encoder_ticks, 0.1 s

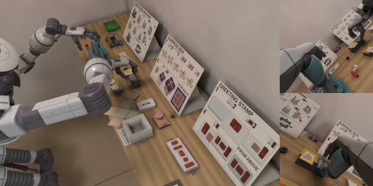R joints 139 26 -105 110 40 -77 97, 811 53 944, 34 -1 -94, 94 0 34, 37, tips 22 29 153, 33 87 154, 9 87 154. L joints 55 60 11 130 62 -76 12, 660 378 1045, 42 -1 -91, -85 34 -40, 119, tips 21 14 152, 30 -130 154, 6 -130 154. Torso joints 305. Camera 441 -1375 2011, 21 74 -64, 92 -38 -12
3625,2341,848,3302,2501,1175,3147,37,22,29,153,33,87,154,9,87,154,2675,2736,2170,3530,2759,1184,2184,119,21,14,152,30,-130,154,6,-130,154,305

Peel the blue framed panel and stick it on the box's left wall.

3618,2339,847,3292,2495,1181,3144,38,22,29,154,33,86,155,9,87,154,2675,2736,2170,3530,2759,1184,2184,119,21,13,152,30,-130,154,6,-130,154,305
